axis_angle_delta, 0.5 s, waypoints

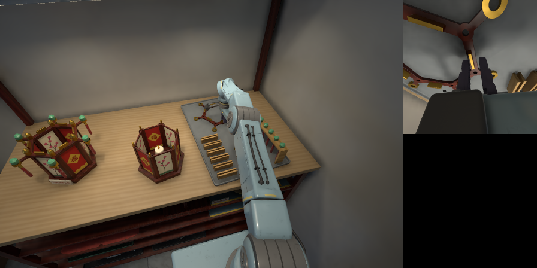R 767 -158 38, 0 0 -100, -100 -8 0, 16. Base. Camera 18 164 747, 67 -18 -72, -25 -97 0

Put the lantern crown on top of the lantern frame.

position: -0.1 -0.1 -1.1; rotation: -0.23 -0.97 -0.05 0.5; gripper: 1.3
